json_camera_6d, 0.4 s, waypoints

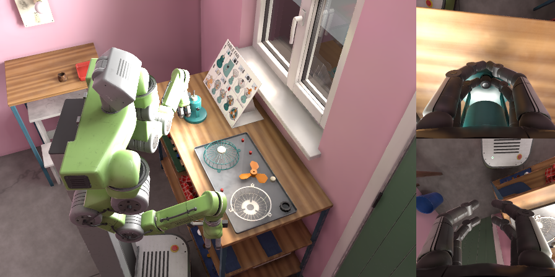R 16 384 1454, 0 68 74, -4 -73 68, 21, tips 18 -19 147, 18 19 147, -18 19 147, -18 -19 147. L -136 -130 2087, 0 68 73, -43 -66 61, 0, tips 18 7 146, 18 -6 146, -18 -16 146, -18 17 147. Base. Camera 1486, 0 -68 -74
{"right": {"position": [0.016, 0.384, 1.454], "rotation": [-0.999, 0.029, -0.027, -0.040, -0.735, 0.677], "gripper": 0.021, "thumb": [0.018, -0.019, 0.147], "index": [0.018, 0.019, 0.147], "middle": [-0.018, 0.019, 0.147], "ring": [-0.018, -0.019, 0.147]}, "left": {"position": [-0.136, -0.130, 2.087], "rotation": [-0.904, 0.316, -0.287, -0.427, -0.664, 0.614], "gripper": 0.000, "thumb": [0.018, 0.007, 0.146], "index": [0.018, -0.006, 0.146], "middle": [-0.018, -0.016, 0.146], "ring": [-0.018, 0.017, 0.147]}, "base": [0.000, 0.000, 0.000]}

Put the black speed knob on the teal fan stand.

{"right": {"position": [0.016, 0.384, 1.454], "rotation": [-0.999, 0.029, -0.027, -0.040, -0.735, 0.676], "gripper": 0.022, "thumb": [0.018, -0.019, 0.147], "index": [0.018, 0.019, 0.147], "middle": [-0.018, 0.019, 0.147], "ring": [-0.018, -0.019, 0.147]}, "left": {"position": [-0.136, -0.130, 2.087], "rotation": [-0.904, 0.316, -0.287, -0.427, -0.664, 0.614], "gripper": 0.017, "thumb": [0.018, 0.020, 0.146], "index": [0.018, -0.020, 0.147], "middle": [-0.018, -0.020, 0.146], "ring": [-0.018, 0.020, 0.147]}, "base": [0.000, 0.000, 0.000]}
